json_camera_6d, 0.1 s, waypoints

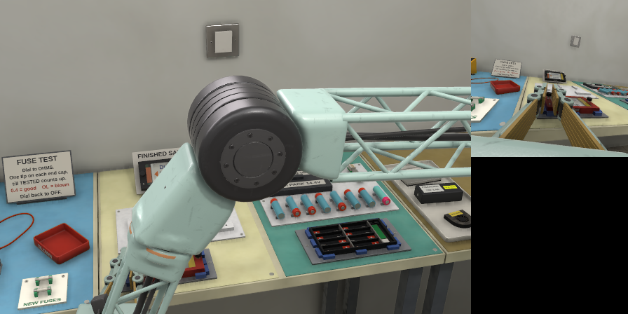R -209 206 1135, -1 -47 88, 100 -1 0, 13. Base. Camera 768, -1 -88 -48
{"arm": {"position": [-0.209, 0.206, 1.135], "rotation": [-0.009, -0.881, -0.473, 1.000, -0.011, 0.002], "gripper": 0.013}, "base": [0.000, 0.000, 0.000]}

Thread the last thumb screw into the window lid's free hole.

{"arm": {"position": [-0.209, 0.211, 1.138], "rotation": [-0.009, -0.880, -0.475, 1.000, -0.009, -0.003], "gripper": 0.010}, "base": [0.000, 0.000, 0.000]}
